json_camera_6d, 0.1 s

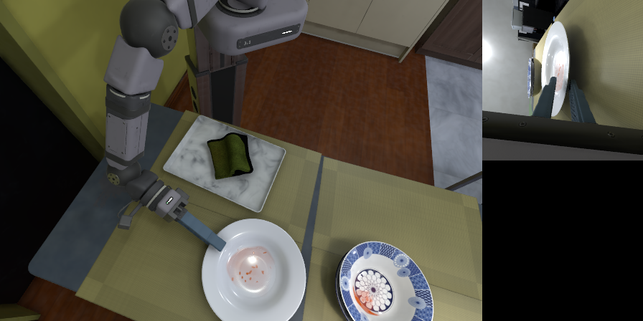R -57 199 583, 76 64 10, -36 28 89, 25. Camera 1395, 7 -48 -88
{"arm": {"position": [-0.057, 0.199, 0.583], "rotation": [-0.540, 0.714, -0.446, -0.359, 0.283, 0.889], "gripper": 0.025}}

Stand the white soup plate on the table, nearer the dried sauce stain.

{"arm": {"position": [-0.057, 0.199, 0.583], "rotation": [-0.542, 0.713, -0.445, -0.358, 0.283, 0.890], "gripper": 0.025}}
